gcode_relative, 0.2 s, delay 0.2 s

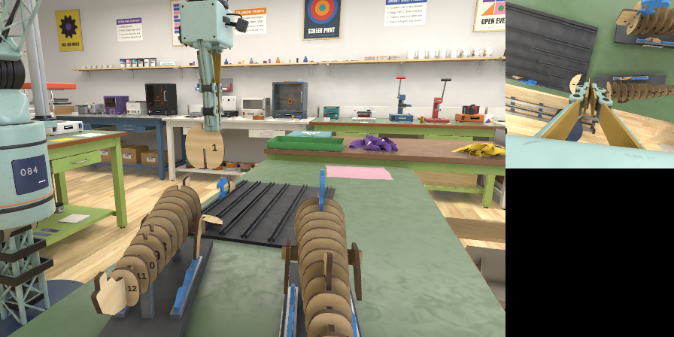R 883 -144 299, 2 2 -100, 10 -99 -1, 4. Camera 1202 -857 363, -29 93 -22, 95 30 0

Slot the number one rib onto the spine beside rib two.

G91 G1 X-3.5 Y-11.5 Z-26.4 A0.0 B0.1 C0.9 S0.0
